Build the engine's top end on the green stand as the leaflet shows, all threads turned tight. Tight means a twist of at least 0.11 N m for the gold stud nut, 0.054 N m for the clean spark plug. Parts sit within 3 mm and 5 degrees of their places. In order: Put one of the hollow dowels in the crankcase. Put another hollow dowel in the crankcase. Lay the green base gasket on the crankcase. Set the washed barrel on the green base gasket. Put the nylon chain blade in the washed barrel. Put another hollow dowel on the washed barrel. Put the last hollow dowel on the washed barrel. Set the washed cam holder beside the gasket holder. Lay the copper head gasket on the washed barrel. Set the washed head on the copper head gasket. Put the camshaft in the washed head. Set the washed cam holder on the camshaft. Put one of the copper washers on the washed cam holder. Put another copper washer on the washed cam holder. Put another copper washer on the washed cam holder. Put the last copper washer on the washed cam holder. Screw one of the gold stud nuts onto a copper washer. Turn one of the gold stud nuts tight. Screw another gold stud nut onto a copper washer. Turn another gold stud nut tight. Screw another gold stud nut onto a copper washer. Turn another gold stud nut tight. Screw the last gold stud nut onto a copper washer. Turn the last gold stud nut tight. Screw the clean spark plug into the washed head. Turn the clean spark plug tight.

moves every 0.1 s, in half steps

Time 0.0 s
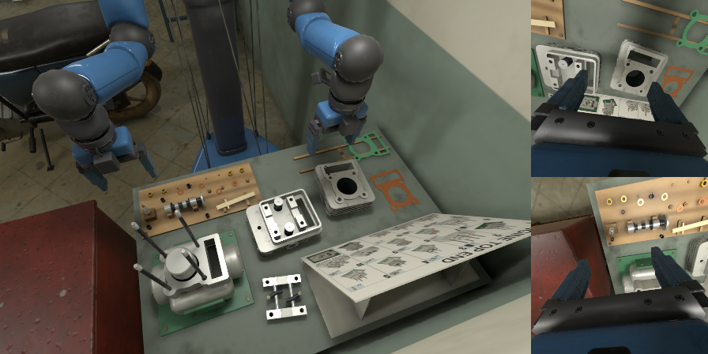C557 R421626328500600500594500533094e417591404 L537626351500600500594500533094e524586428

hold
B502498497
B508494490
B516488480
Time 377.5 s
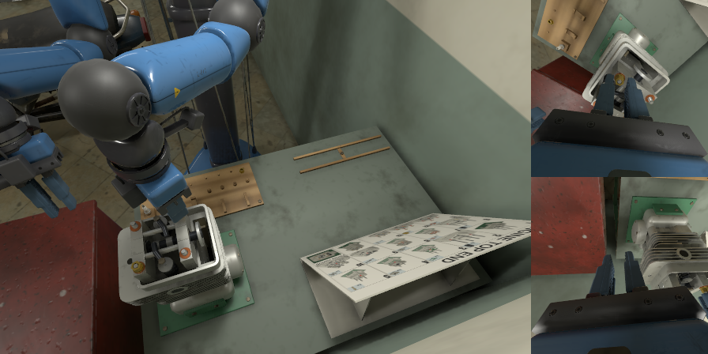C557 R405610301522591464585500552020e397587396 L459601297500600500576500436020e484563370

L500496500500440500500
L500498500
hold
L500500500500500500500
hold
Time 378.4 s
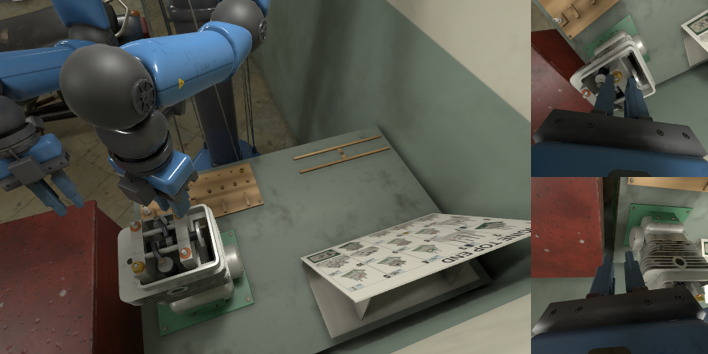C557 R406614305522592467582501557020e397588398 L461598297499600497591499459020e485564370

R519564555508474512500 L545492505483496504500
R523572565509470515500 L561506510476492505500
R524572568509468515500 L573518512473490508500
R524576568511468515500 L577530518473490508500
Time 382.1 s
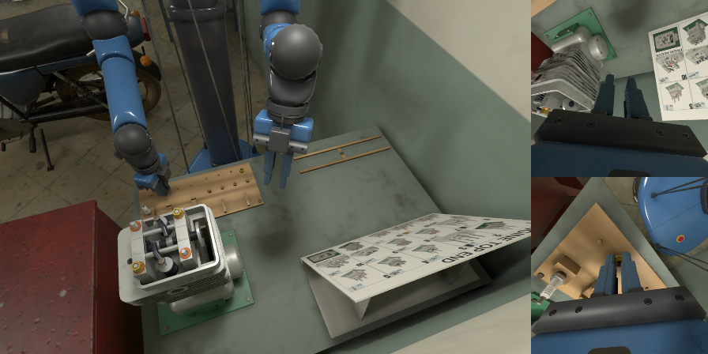C557 R421675349500600500521500598013e397589420 L502610315489591459597500475020e506588413

R500484500
R501470498
R506462491504496502500
R513458484508492501500
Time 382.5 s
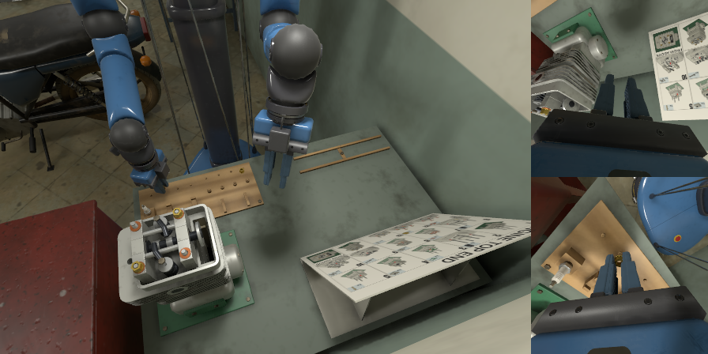C557 R422669347499600502519498598013e397589420 L501610315489591459597500475020e506588413

R525452471514486502500
R534446460519480501500
R542440450517476500500
R547432448513472499500
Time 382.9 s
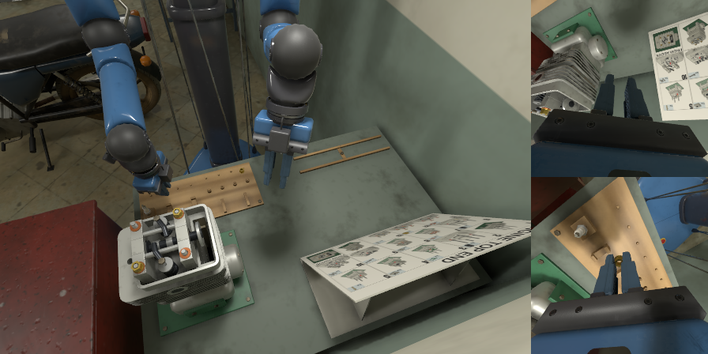C557 R430656338498599514503486599013e402589406 L502610315489591459597500475020e506588413

R551428449508470497500
R554428451503472493500
R557426454497472490500
R557424456493472491500
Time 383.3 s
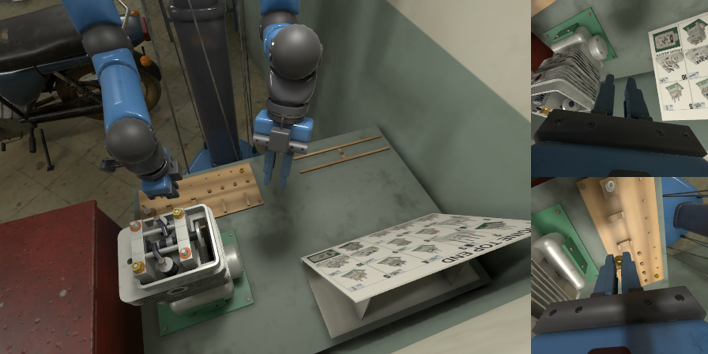C557 R442640327499599514480486597013e408586393 L502610315489591459597500475020e506588413

R557422461489472491500
R556420462485472490500
R556418464484474487500
R551416465484474487500
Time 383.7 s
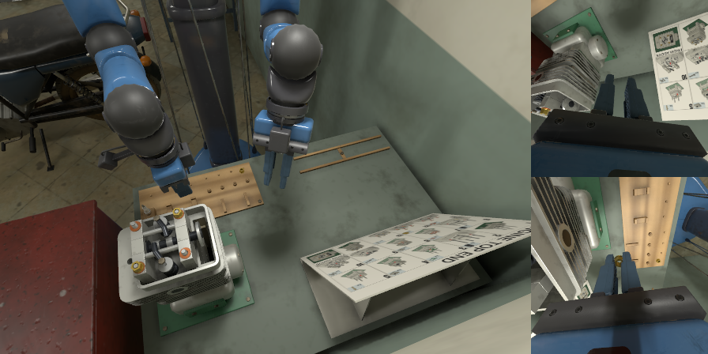C557 R455622319506600503459500591013e414583386 L502610315489591459597500475020e506588413

R546414461482472491500
R542416455483472493500
R539424442487474495500
R533436429490472498500 L500500500
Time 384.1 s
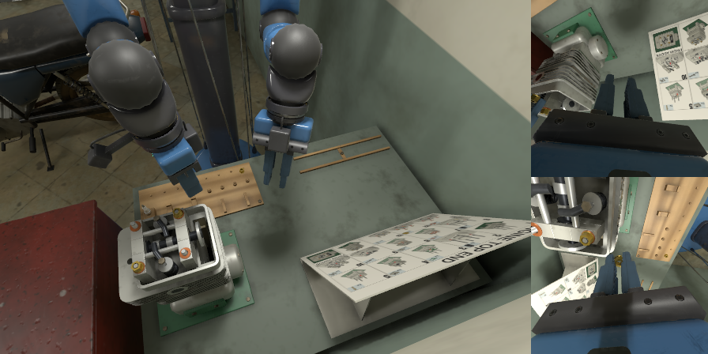C557 R464604308511599494441512580013e420578377 L502610316489591459597500475020e506588413

R522454414494474504500
R512472406498476510500
R502486406504476512500
R490498412507478514500
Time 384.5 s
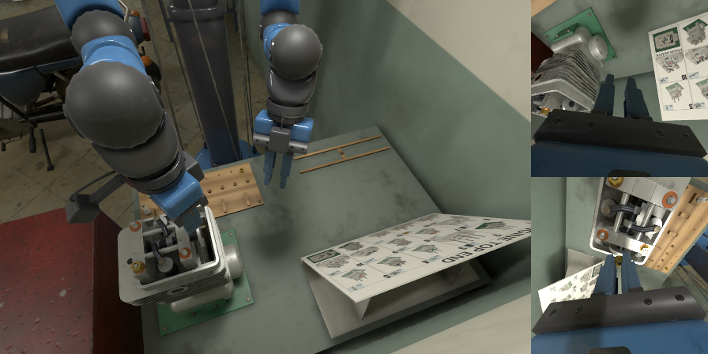C557 R467599287505600497426506567013e428565360 L502610315489591459597500475020e506588413

R488504435508484512500
R488506461505490509500
R490504481
hold
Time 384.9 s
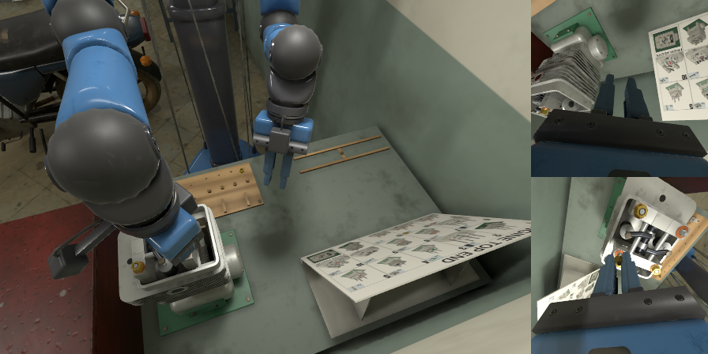C557 R465600279500600500421499562013e430554350 L502610315489591459597500475020e506588413

hold
hold
R502506501
R500512500
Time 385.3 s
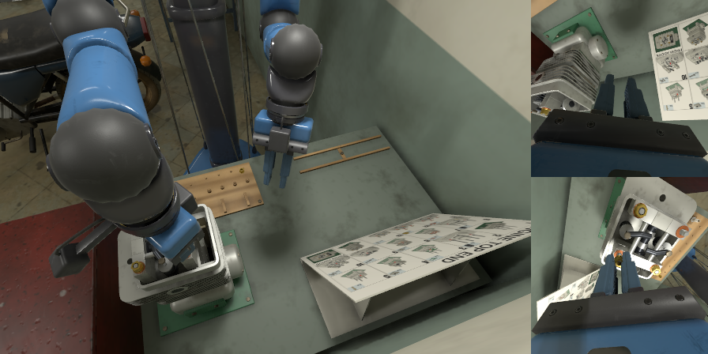C557 R465601280500600500421500562013e430555350 L502610315489591459597500475020e506588413

R500514500
R500510500
R499508502
R499506502
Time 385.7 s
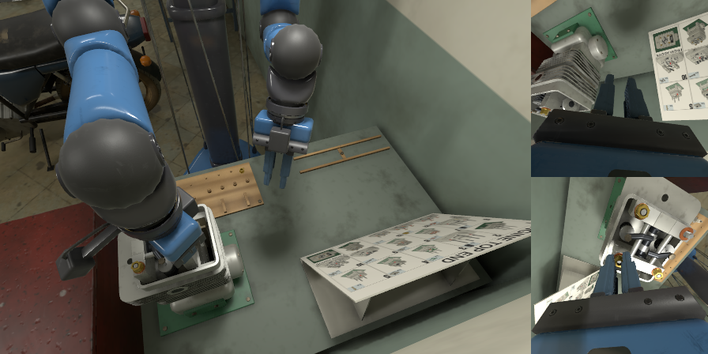C557 R465603280500600500421500562013e430555351 L502610315489591459597500475020e506588413

hold
R500502500
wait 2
R500502500500546500500
R500502500500592500500
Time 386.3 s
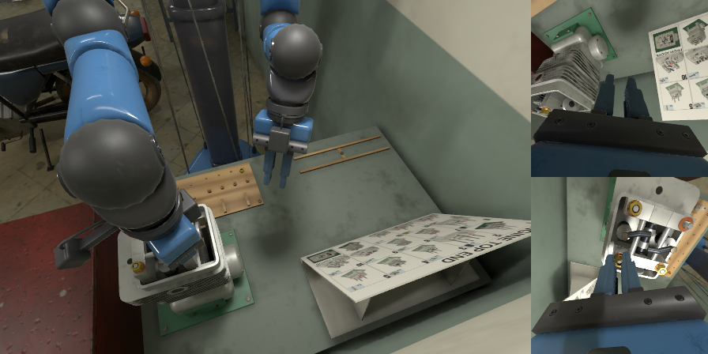C557 R465603280500600500438500579013e430555351 L502610315489591459597500475020e506588413

R500502500500608500500
R500502500500608500500
R500502500500608500500
R500502500500610500500
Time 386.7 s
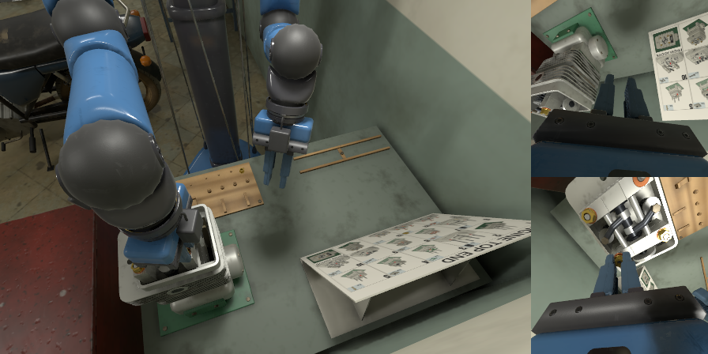C557 R465603279500600500516500599013e430555350 L502610315489591459597500475020e506588413

R499502502500610500500
R499502502500610500500
R499502502500608500500
R499502502500608500500
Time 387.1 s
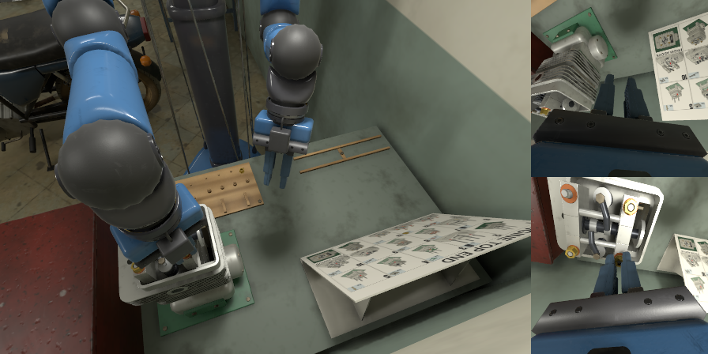C557 R465603279500600500584500554013e430555351 L502610315489591459597500475020e506588413

R499502502500608500500
R499502502500608500500
R499502502500608500500
R499502502502608501500
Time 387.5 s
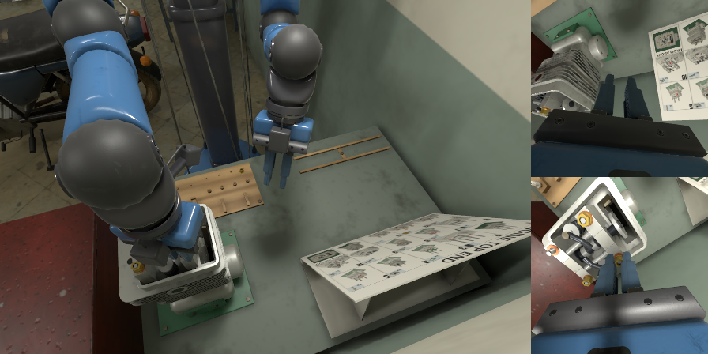C557 R465603279500600500597500475013e430555351 L502610315489591459597500475020e506588413

R499500502502608501500
R499500502499608502500
R499500502499608502500
R499500502500608500500
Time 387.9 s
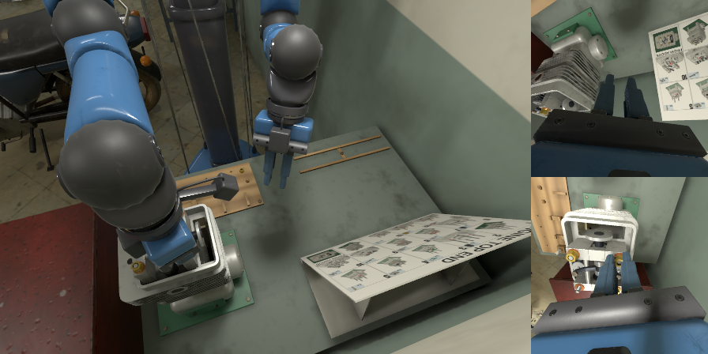C557 R465603279500600500547500412013e430555351 L502610315489591459597500475020e506588413

R500500500500608500500
R500500500500608500500
R500500500500608500500
R500500500500608500500
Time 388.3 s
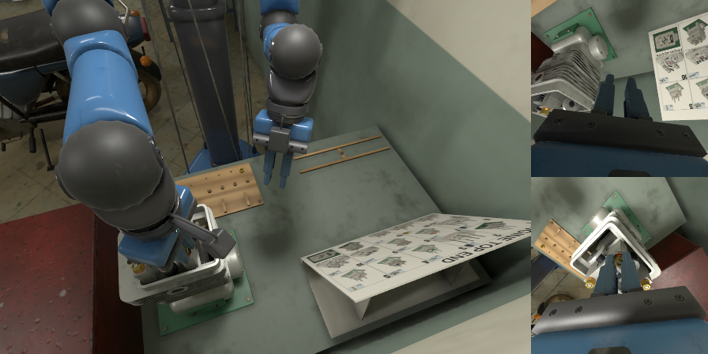C557 R465603280500600500476500403013e430555350 L502610315489591459597500475020e506588413

R500500500500608500500
R500500500500600500500
R500500500499562502500
R500500500500522500500
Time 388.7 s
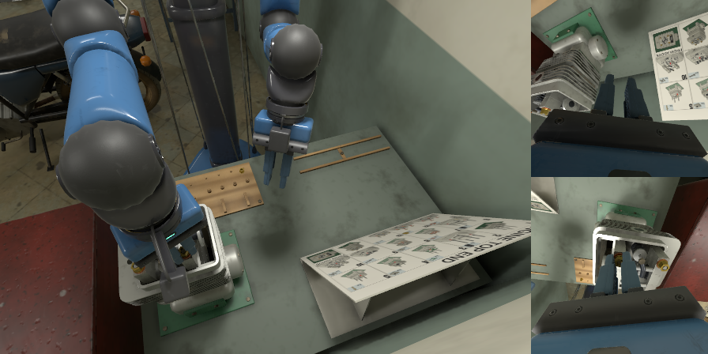C557 R465603280500600500420500440013e430555350 L502610315489591459597500475020e506588413

R500500500500504500500
hold
R500500500500500500510
R500500500500500500507
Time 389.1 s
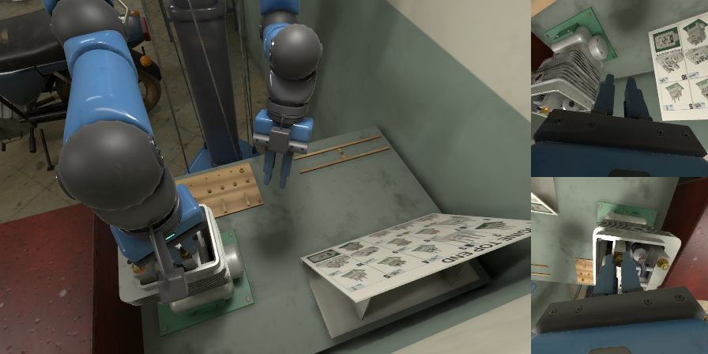C557 R465603280500600500419500441014e430555350 L502610315489591459597500475020e506588413

hold
hold
R500498500500492500500
R500498500500454500500
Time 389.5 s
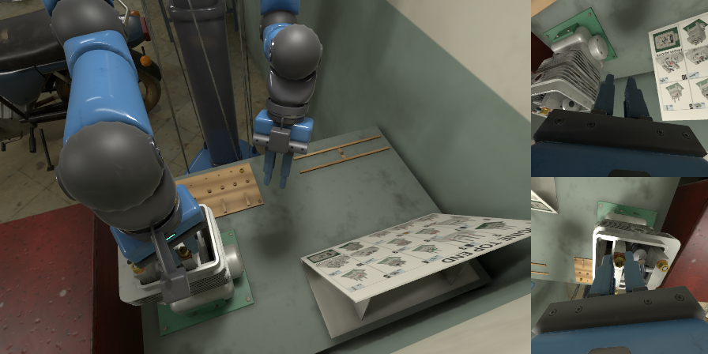C557 R465603279500600500421500439020e430555350 L502610315489591459597500475020e506588413

R499500502500416500500
R499500502500398500500
R500500500500396500500
R500498500500396500500
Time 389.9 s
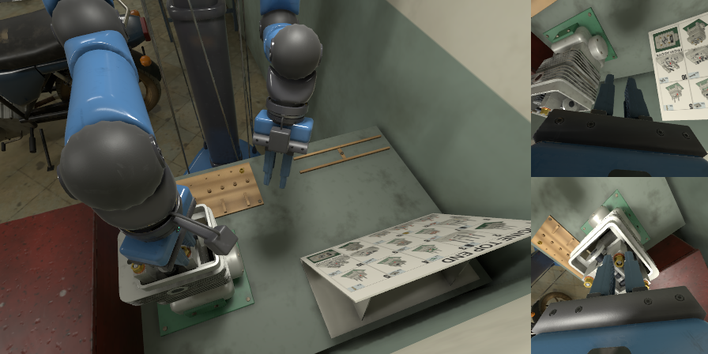C557 R465603279500600500490500400020e430555351 L502610315489591459597500475020e506588413

R500498500501394498500
R500500500501394498500
R500500500500396500500
R499498502500396500500
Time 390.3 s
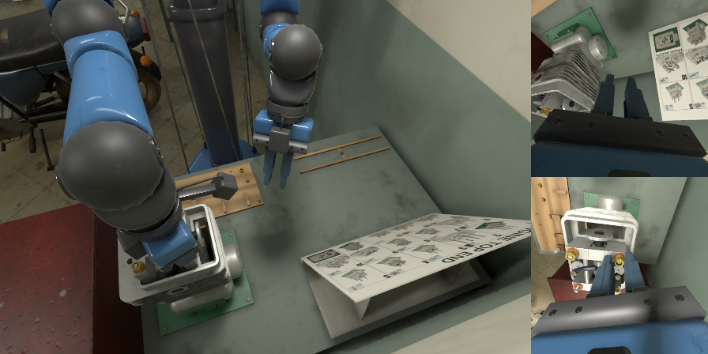C557 R465603279500600500565500424020e430555351 L502610315489591459597500475020e506588413

R501498503500396500500
R500500500500396500500
R500500500500394500500
R500498500500394500500
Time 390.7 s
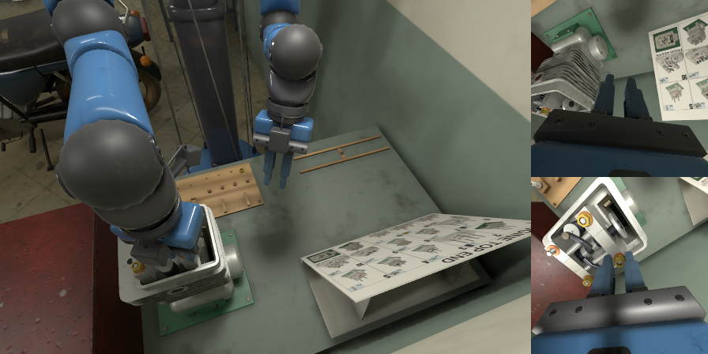C557 R465603279500600500600500495020e430555351 L502610315489591459597500475020e506588413

R500500500500396500500
R500500500500396500500
R499498502500396500500
R499498502500394500500
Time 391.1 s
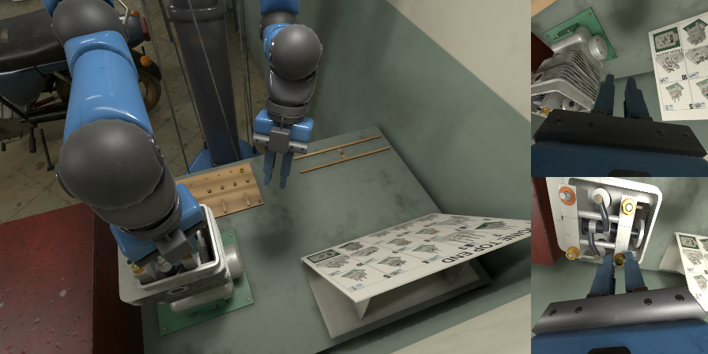C557 R465603280500600500573500568020e430555351 L502610315489591459597500475020e506588413

R500500500502394501500
R500500500502396501500
R500498500500396500500
R500498500500396500500
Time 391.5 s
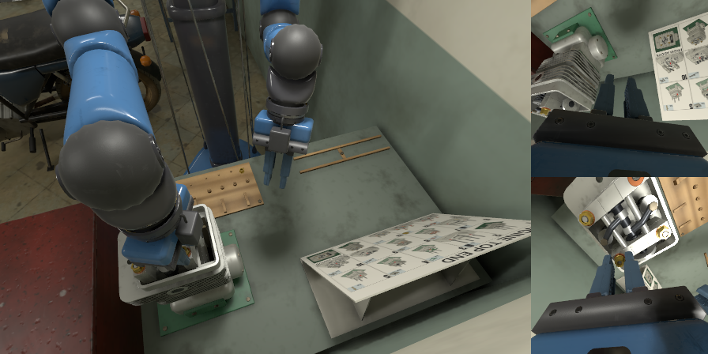C557 R465603279500600500501500600020e430555350 L502610315489591459597500475020e506588413

R499500502500396500500
R499500502501394498500
R500498500501394498500
R500498500500396500500
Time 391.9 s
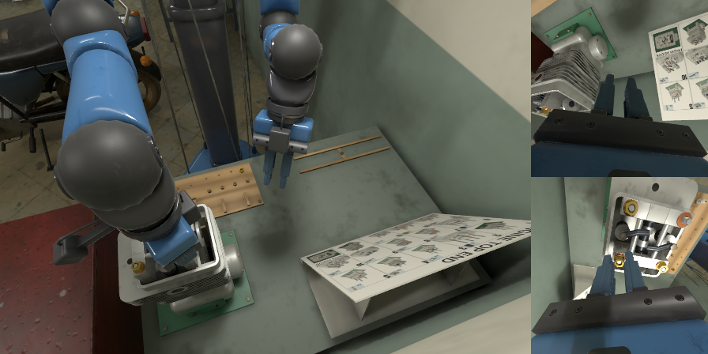C557 R465603279500600500429500570020e430555350 L502610315489591459597500475020e506588413

R500500500500404500500
R500500500500440500500
hold
hold
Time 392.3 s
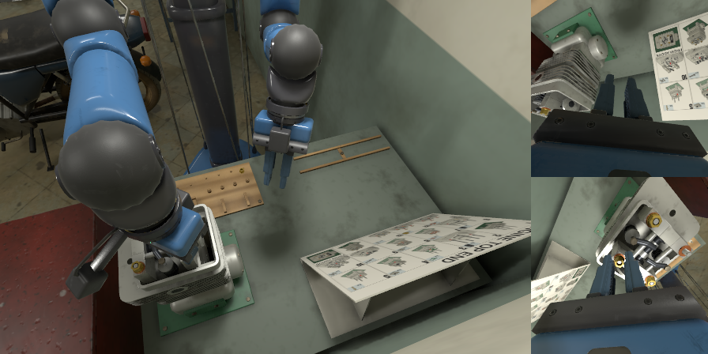C557 R465603279500600500408500540020e430555350 L502610315489591459597500475020e506588413

R501498503500500500500
R501498503500500500489
R500500500
hold
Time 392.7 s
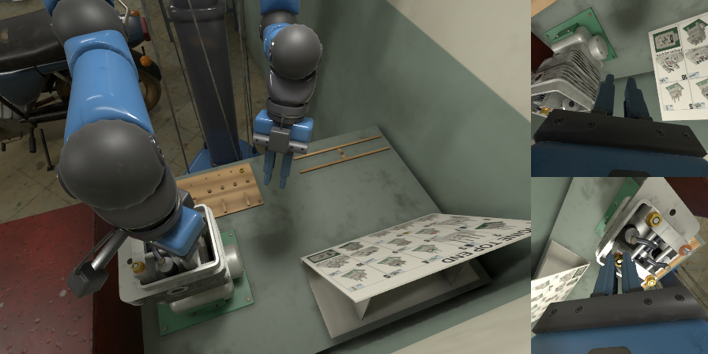C557 R465603280500600500408500540013e430555350 L502610315489591459597500475020e506588413

hold
R500500500500508500500
R500500500500544500495
R500500500500584500500
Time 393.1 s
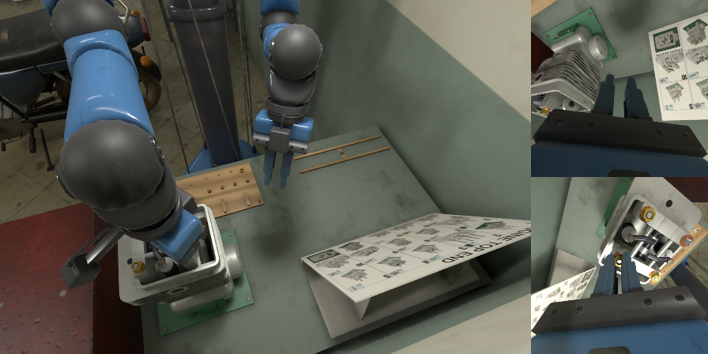C557 R465603280500600501420500560013e430555350 L502610315489591459597500475020e506588413

R500500500500602500500
R500500500500604500500
R498500499499604502500
R498500499499604502500
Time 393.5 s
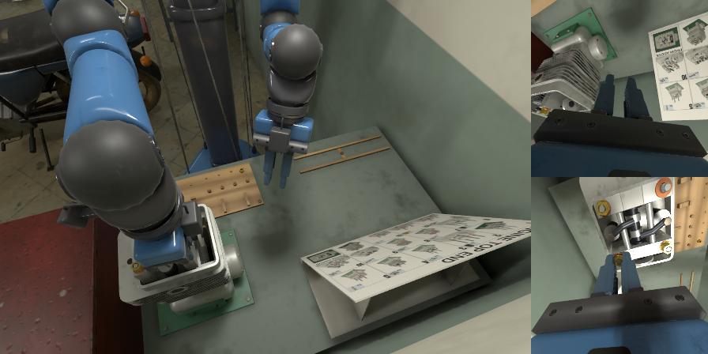C557 R465603280500600500488500599013e430555350 L502610315489591459597500475020e506588413

R500500500499606502500
R499500502500606500500
R499500502500604500500
R499500502500604500500
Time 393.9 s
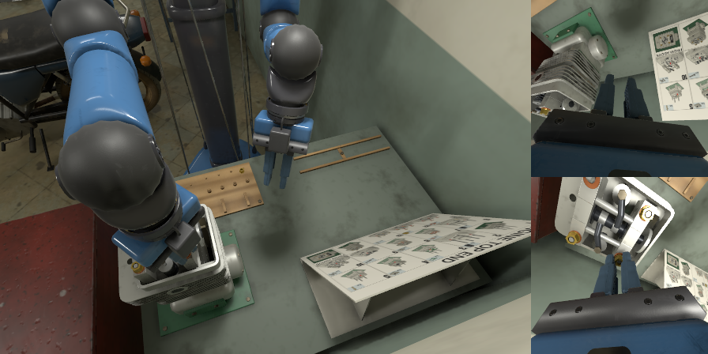C557 R465603279500600500563500578013e430555350 L502610315489591459597500475020e506588413

R499500502499604502500
R499500502499604502500
R499500502500606500500
R499500502500606500500
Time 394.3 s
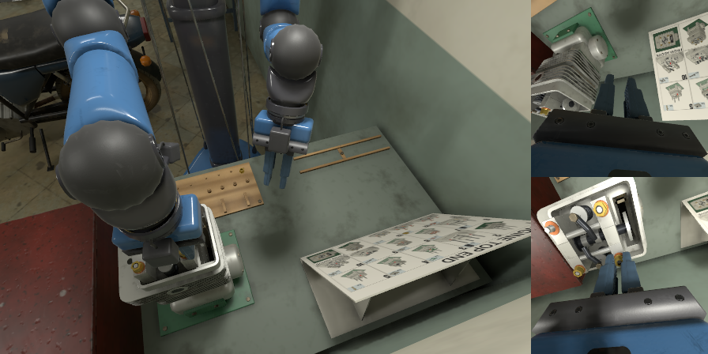C557 R465603279500600500600500508013e430555350 L502610315489591459597500475020e506588413

R499500502500604500500
R499500502500604500500
R499500502500604500500
R499500502500604500500
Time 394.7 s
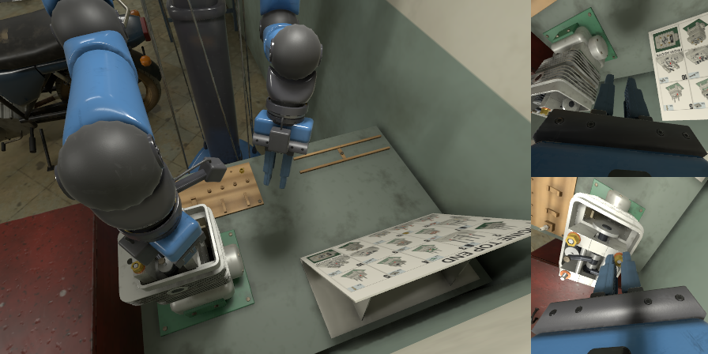C557 R465603279500600500575500434013e430555350 L502610315489591459597500475020e506588413

R501500503500606500500
R501500503500606500500
R501500503499604502500
R502500501499604502500
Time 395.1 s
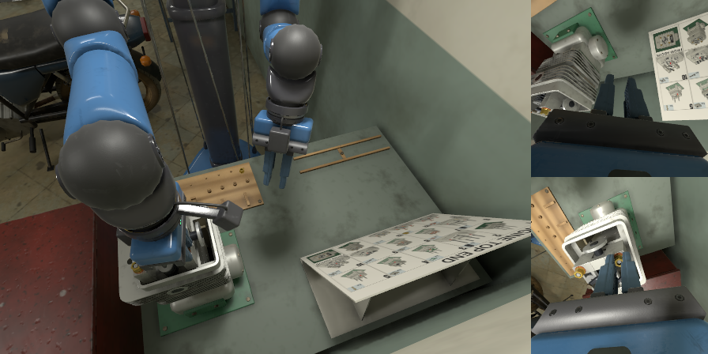C557 R465603279500600500504500400013e430555351 L501610315489591459597500475020e506588413

R502500501500604500500
R500500500500604500500
R500500500500606500500
R500500500500598500500
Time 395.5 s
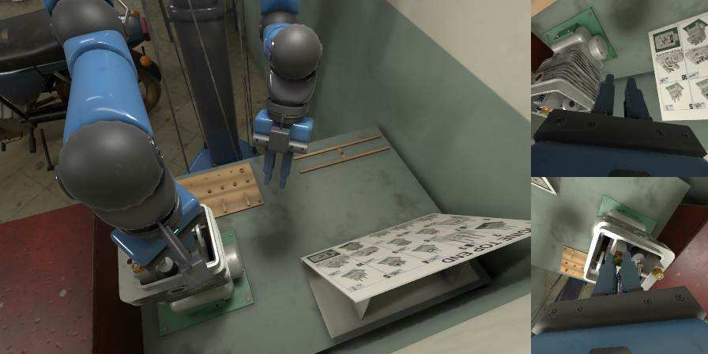C557 R465603280500600500431500427013e430555350 L502610315489591459597500475020e506588413

R500500500500560500500
R500500500500520500500
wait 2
R500500500500500500510
R500500500500500500507
hold
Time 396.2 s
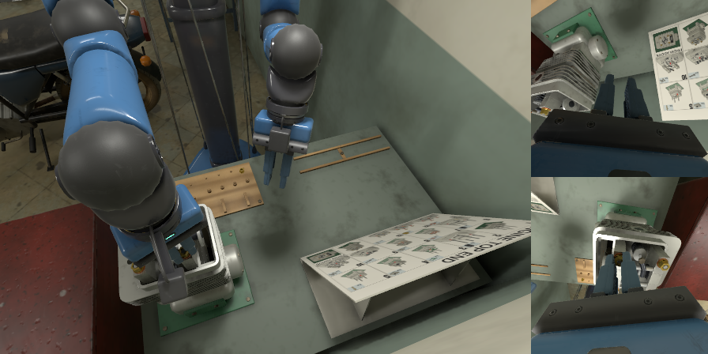C557 R465603280500600501420500441013e430555350 L502610315489591459597500475020e506588413

hold
hold
hold
R500498500500476500500
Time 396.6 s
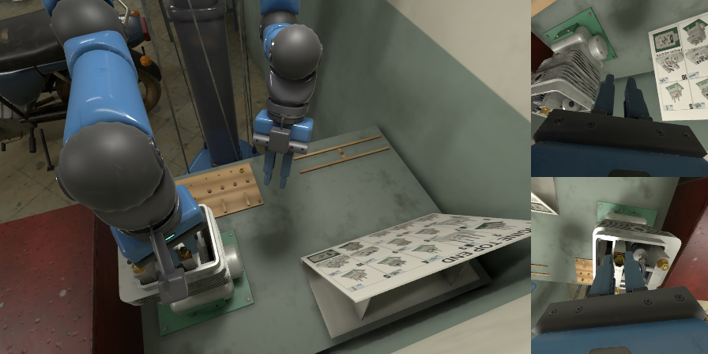C557 R465603280500600501420500441020e430555350 L502610315489591459597500475020e506588413

R500498500500432500500
R500500500500404500500
R502500501500398500500
R502498501500396500500
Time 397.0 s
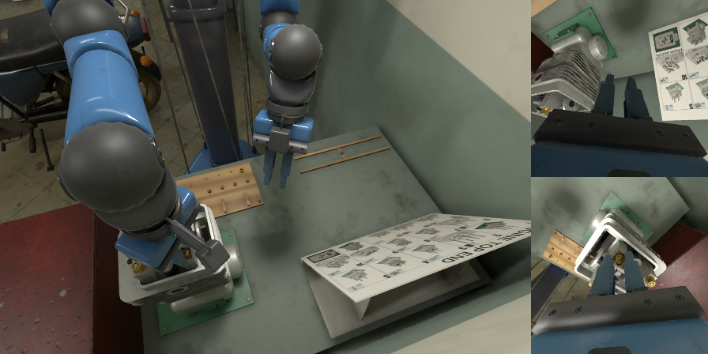C557 R465603279500600501462500408020e430555350 L502610315489591459597500475020e506588413

R500498500501396498500
R499500502501396498500
R499500502500396500500
R500500500500394500500
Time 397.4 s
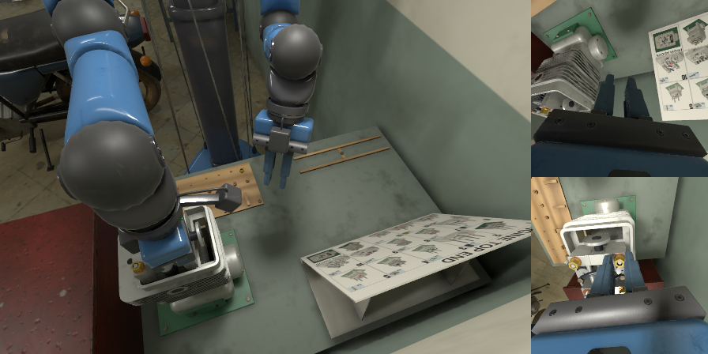C557 R465603280500600500549500413020e430555351 L502610315489591459597500475020e506588413

R500500500500394500500
R500498500500396500500
R499498502500396500500
R499500502500396500500
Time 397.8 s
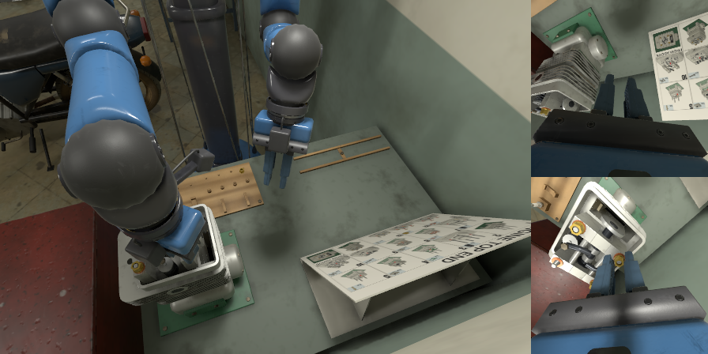C557 R465603280500600500597500475020e430555351 L502610315489591459597500475020e506588413

R500500500502396501500
R500500500502394501500
R500500500501394498500
R500500500501396498500
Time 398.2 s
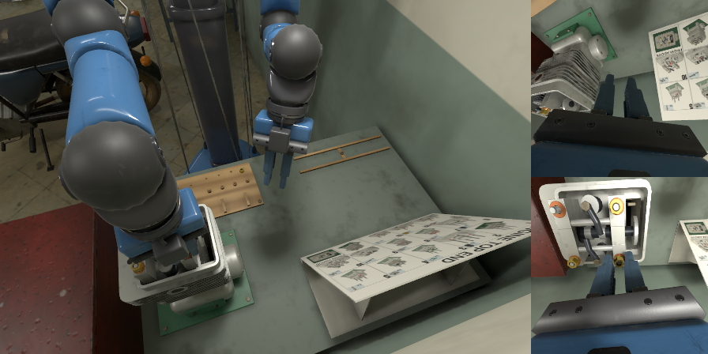C557 R465603280500600500585500553020e430555351 L502610315489591459597500475020e506588413

R500498500500396500500
R499498502500396500500
R499498502500396500500
R500500500500396500500
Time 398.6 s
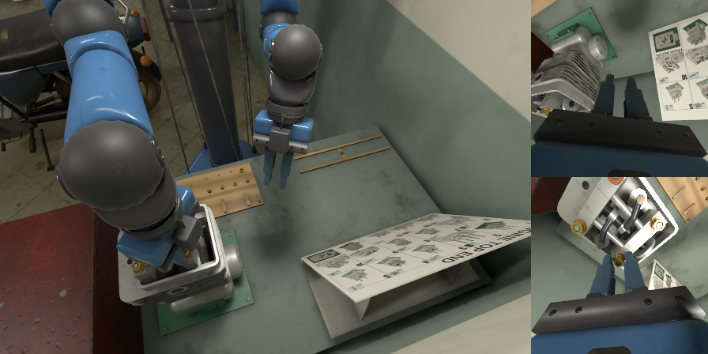C557 R465603280500600500522500598020e430555351 L502610315489591459597500475020e506588413

R500500500500394500500
R500500500500394500500
R500500500500396500500
R500500500500396500500
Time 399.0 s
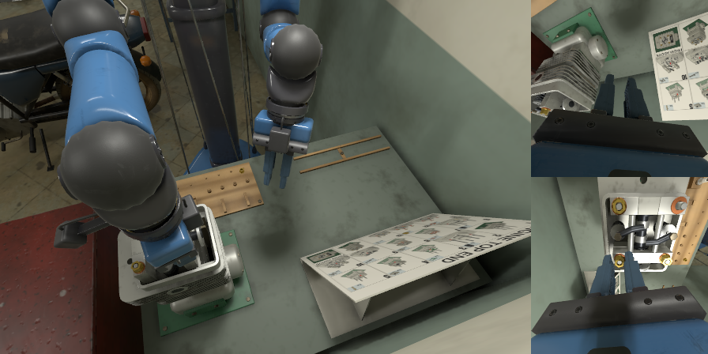C557 R465603279500600500444500583020e430555351 L502610315489591459597500475020e506588413

R499498502501396498500
R499498502501420498500
R500500500500462500500
R500500500
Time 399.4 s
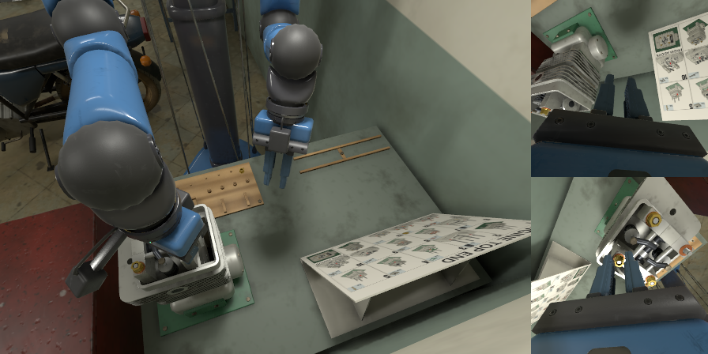C557 R465603280500600500408500540020e430555351 L502610315489591459597500475020e506588413

hold
hold
R500500500500500500489
hold
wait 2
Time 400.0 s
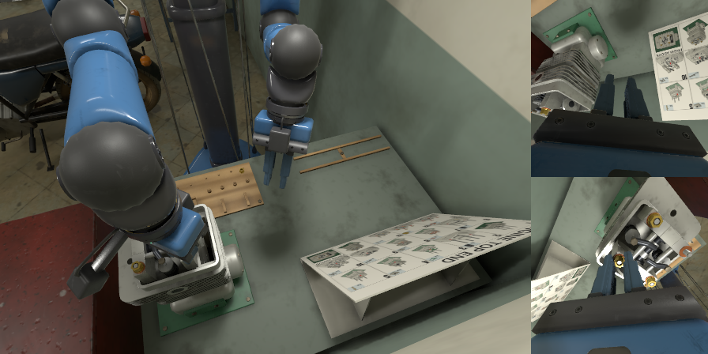C557 R465603279500600500408500540013e430555350 L502610315489591459597500475020e506588413

hold
hold
R499498502500524500500
R499498502500568500495
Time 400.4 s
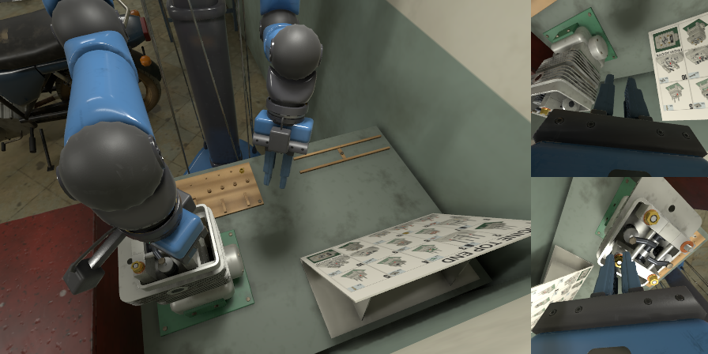C557 R465603279500600500415500553013e430555351 L502610315489591459597500475020e506588413

R500498500500596500500
R500498500499602502500
R500498500499604502500
R500498500500604500500
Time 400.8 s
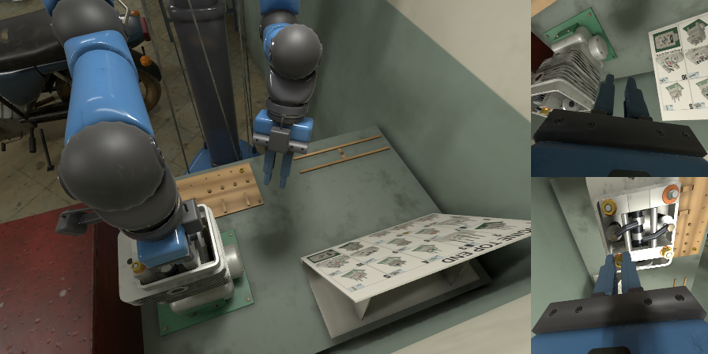C557 R465603279500600500478500597013e430555350 L502610315489591459597500475020e506588413

R500498500500606500500
R500498500500606500500
R500498500500604500500
R500498500499604502500
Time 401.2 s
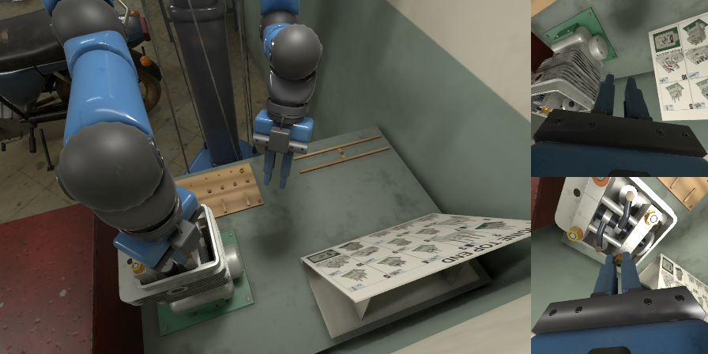C557 R465603280500600500555500584013e430555351 L502610315489591459597500475020e506588413

R500498500499606502500
R500498500500606500500
R500498500500604500500
R500498500500604500500
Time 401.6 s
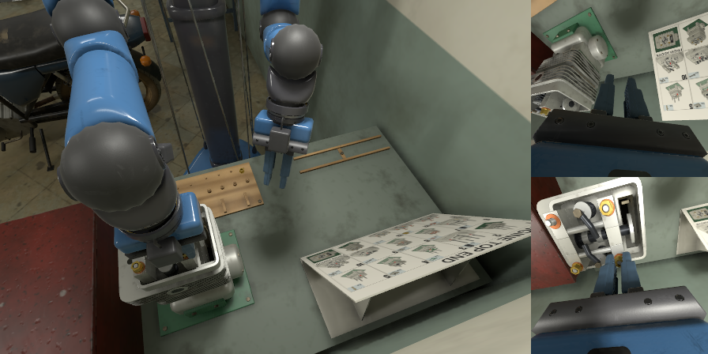C557 R465603280500600501598500518013e430555350 L502610315489591459597500475020e506588413

R500498500500606500500
R500498500499606502500
R500498500499604502500
R500498500498604499500
